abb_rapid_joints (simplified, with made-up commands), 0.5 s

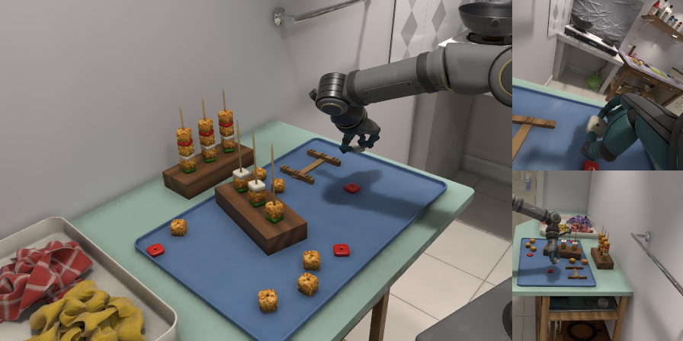R joints 10 28 32 88 -55 80 142, 538 -3 77, 31 -3 -95, -17 -98 -2, 14, tips 15 20 91, 15 56 92, 5 38 53. Torso joints 383. Base. Camera -141 634 578, 75 -42 -51, -51 -86 -5
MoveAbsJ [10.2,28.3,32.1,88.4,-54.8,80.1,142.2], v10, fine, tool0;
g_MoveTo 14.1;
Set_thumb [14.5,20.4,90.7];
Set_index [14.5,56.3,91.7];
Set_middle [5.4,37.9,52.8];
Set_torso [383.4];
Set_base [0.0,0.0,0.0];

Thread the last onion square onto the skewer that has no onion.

MoveAbsJ [15.3,9.2,42.5,98.6,-44.7,61.4,106.6], v300, fine, tool0;
g_MoveTo 0.0;
Set_thumb [14.0,25.9,88.4];
Set_index [15.9,47.3,88.1];
Set_middle [5.4,38.0,52.7];
Set_base [0.1,-0.2,0.0];
